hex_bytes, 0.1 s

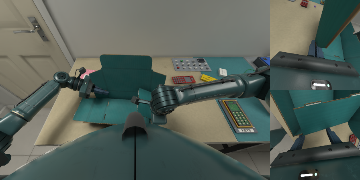R 87 459 226, 4 96 27, 3 -27 96, 75. L -151 475 359, 90 44 -1, 0 -2 -100, 3. Base. Head 0 52. Camera 536, 0 79 62, 100 0 0

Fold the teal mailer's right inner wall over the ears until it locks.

8158218068157F57FF5B7800800800800800800FEC800800800800800
